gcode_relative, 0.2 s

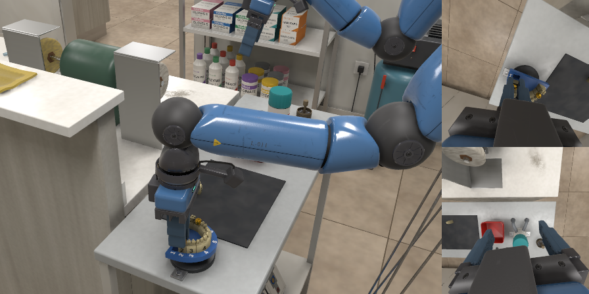R 558 -222 233, 25 0 -97, 0 -100 0, 94. L 562 312 71, 1 0 -100, 4 -100 0, 10. Base. Camera 364 870 632, 19 -82 -54, -97 -25 4

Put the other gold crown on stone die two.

T2 G91 G1 X0.0 Y0.0 Z0.0 A-0.1 B0.2 C0.0 S7.6
